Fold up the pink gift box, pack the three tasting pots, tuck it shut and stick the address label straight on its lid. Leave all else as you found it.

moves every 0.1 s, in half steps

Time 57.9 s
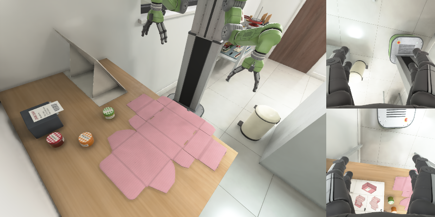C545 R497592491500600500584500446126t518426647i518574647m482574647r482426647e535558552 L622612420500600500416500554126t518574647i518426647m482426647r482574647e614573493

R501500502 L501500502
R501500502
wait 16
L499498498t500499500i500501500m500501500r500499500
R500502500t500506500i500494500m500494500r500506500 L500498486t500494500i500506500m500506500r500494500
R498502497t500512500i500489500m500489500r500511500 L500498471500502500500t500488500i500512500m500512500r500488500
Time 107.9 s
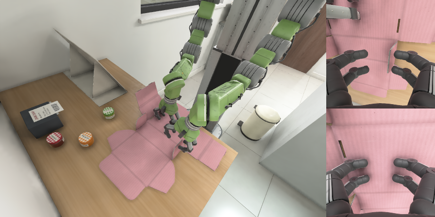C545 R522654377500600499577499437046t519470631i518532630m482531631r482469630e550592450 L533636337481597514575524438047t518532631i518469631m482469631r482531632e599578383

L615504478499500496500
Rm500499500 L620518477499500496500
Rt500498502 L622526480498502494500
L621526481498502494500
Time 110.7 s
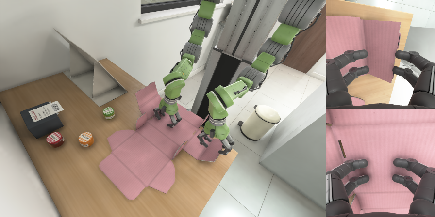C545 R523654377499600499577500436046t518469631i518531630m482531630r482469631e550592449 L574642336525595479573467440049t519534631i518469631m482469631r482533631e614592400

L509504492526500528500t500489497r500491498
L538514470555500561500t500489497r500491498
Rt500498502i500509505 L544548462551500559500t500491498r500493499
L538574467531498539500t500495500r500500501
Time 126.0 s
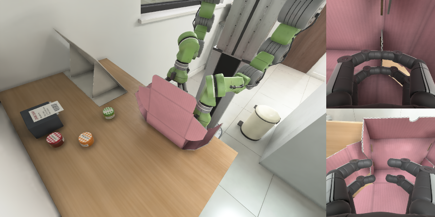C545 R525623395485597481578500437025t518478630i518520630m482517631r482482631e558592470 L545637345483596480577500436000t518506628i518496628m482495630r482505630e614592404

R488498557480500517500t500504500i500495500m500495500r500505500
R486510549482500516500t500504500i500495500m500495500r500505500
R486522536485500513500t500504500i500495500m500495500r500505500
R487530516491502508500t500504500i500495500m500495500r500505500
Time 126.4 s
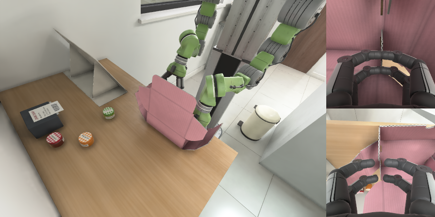C545 R522625404475592468578500437014t518483631i518514630m482511631r482488631e565598487 L545637345483596480577500436000t518506628i518496628m482495630r482505630e614592404

R490532498t500504500i500495500m500495500r500505500
R492526491t500504500i500495500m500495500r500505500
R496518493501500502500t500505500i500495500m500495500r500505500
Rt500505500i500495500r500504500
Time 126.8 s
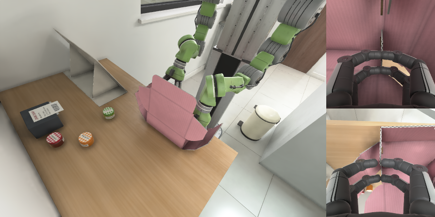C545 R521629404474591468577500436003t518489631i518508631m482506631r482493631e565600489 L545637345483596480577500436000t518506628i518496628m482495630r482505630e614592404

Rt500505500i500495500
Rt500505500r500503499
Rt500505500i500498500
R496506495t500503498i500495497m500494496r500506496
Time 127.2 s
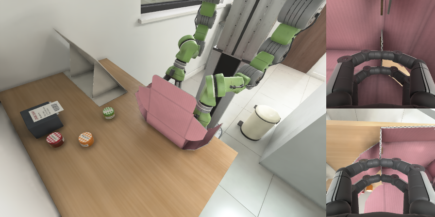C545 R521629404473591468577500436000t518493631i518506632m482506632r482493632e565600489 L545637345483596480577500436000t518506628i518496628m482495630r482505630e614592404

R497514490502500499500i500495497m500494497r500506497
R498520489
R497518490
R494516490502500499500t500503498i500493497m500493496r500508496
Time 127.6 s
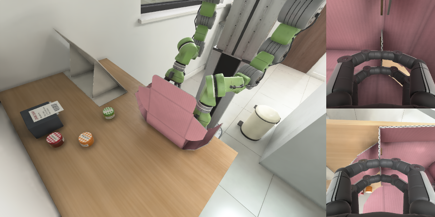C545 R521631402474591469577500436000t518493629i518505630m482506631r482494631e565600488 L545637345483596480577500436000t518506628i518496628m482495630r482505630e614592404

R484514482505502496500t500511494i500483489m500481487r500519487
R475516471508502493500t500517488i500474479m500473476r500528476 L500526500
R467520462509500492500t500519487i500472477m500470473r500530473 L500522500
R465526459511500491500r500529474 L496514498500500500500
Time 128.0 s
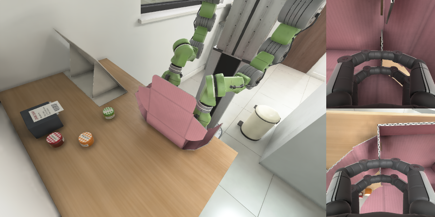C545 R517632397477593473577500436000t518494628i518504628m482505631r482495630e561599479 L545637345483596480577500436000t518506628i518496628m482495630r482505630e614592404

R465532459511500491500m500471474 L492506494
R470538465511500491500 L490500488
R475538474509500492500 L490500488t500482487
R483536483512500490500 L492502491
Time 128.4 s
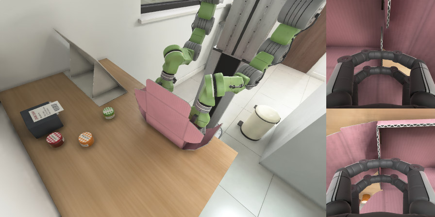C545 R510637388484597481577500436000t518494628i518504628m482505631r482495630e554597467 L543635343483596480577500436000t519506628i518496629m482495630r482505630e612591403

R493530495523500480500
R500524503527500477500
R502522506521500482500
R501524504514500488500 Li500527477
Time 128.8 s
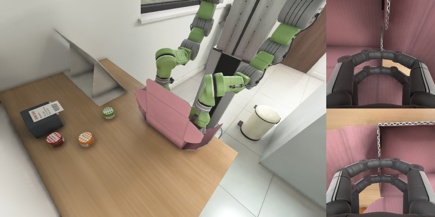C545 R510638388497600496577500436000t518494628i518504629m482505630r482495630e548591457 L543635343483596480577500436000t519506629i518496629m482495630r482505630e612591402

Rr500529475
hold
Rm500471475
hold
L499504498
L500496500
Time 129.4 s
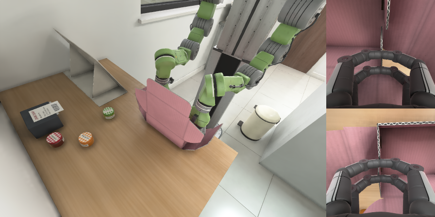C545 R510638388498600497576500436000t518494628i518504629m482505630r482495630e547590456 L543635343482596479577500436000t519506629i518496629m482495630r482505630e612591402

L500486503
L500476503
L505474506t500484488i500526479m500527478r500473478
L513478512502500499500t500497500i500510496m500511495r500489495
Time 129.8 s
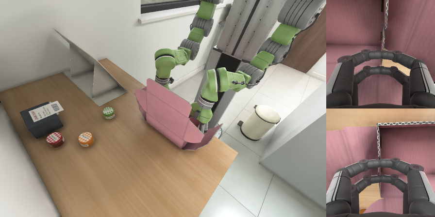C545 R510638388498600497576500435000t518494629i518504629m482505630r482495630e547590456 L544630344482596479577501436000t519506629i518496629m482495630r482505630e613591403

R500524503505498496500 L524482522t500521510i500480510m500482509r500518509
R500526503509498492500 L536480530503500497500t500532511i500464511m500465511r500535511
R500526503512500490500 L544476536505500496500t500528508i500465509r500534509
R500526503514500488500 L550472536506500495500t500515502
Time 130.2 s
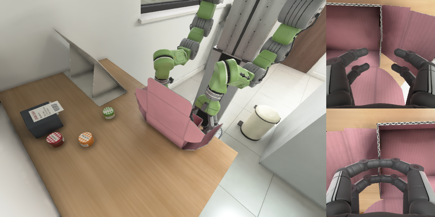C545 R510638388501600501576500436000t518494628i518504629m482505630r482495630e546589454 L553625352483597481577501436055t519536641i518465641m482465641r482535641e618591407

R498526504512500490500 L551470532503500495500
L551464517499500496500
L551458498496500498500r500501500
R497524503505498496500 L550458476493500501500t500502501
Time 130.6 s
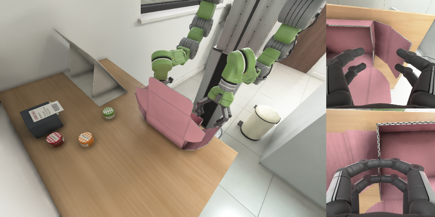C545 R510638389504600504576500435000t518494628i518504629m482505630r482495630e545587452 L563617355484597480577499436062t519538640i518460641m482460641r482540641e625590412

L550466460491500502500
L551480451493500501500
L554490449496500498500
L555496448
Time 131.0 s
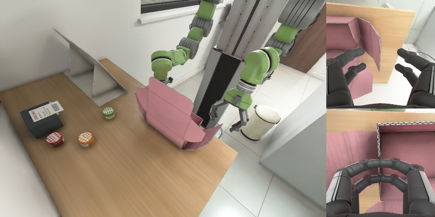C545 R511638389504600504577500436000t518494629i518504629m482505630r482495630e545587452 L577612345483595475577497436064t519540642i518460641m482460641r482540641e629589412

L554504449e513490491
L552514450500498497500
L543526458505500496500
L525538471507500496500
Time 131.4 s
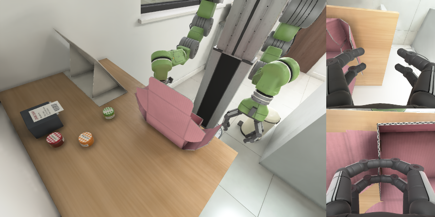C545 R511638389504600504577500436000t518494628i518504629m482505630r482495630e545587452 L586614336484596477577497436064t519540642i518460641m482460641r482540641e632588409

L510542484509500498500
L502536493509500498500
L496524498
L496512498
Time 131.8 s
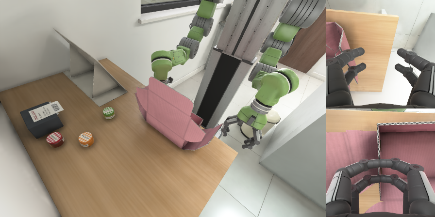C545 R511638389504600504577500436000t518494628i518504629m482505630r482495630e545587452 L588621335485597482576500436064t519540642i518460641m482460641r482540641e632589408

hold
L496502498
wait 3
L495502497
hold
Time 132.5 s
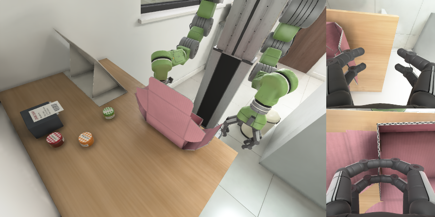C545 R511638389504600504577500436000t518494628i518504629m482505630r482495630e545587452 L588622334485597482577500436064t519540642i518460641m482460641r482540641e632590408

hold
L496502498
hold
L494502500503500500500
L484514506508502501500
L469526513515504503500
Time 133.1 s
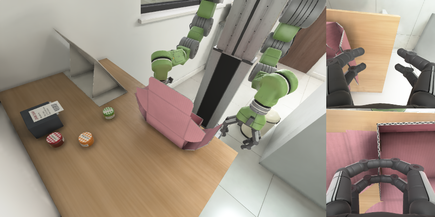C545 R511638389504600504577500436000t518494628i518504629m482505630r482495630e545587452 L587623335485598485576502435064t519540642i518460641m482460641r482540641e631589407

L454526526523504512500
L442518539531504521500
L431512551534504524500
L422510559533504527500
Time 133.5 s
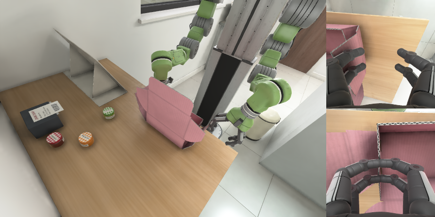C545 R511638389504600504577500436000t518494629i518504629m482505630r482495630e545587452 L575626344473596505573524436064t519540642i518460641m482460641r482540641e629590404

L420524563531504526500
L424540559526504528500
L436542552517502520500
L449534541509500511500i500498501
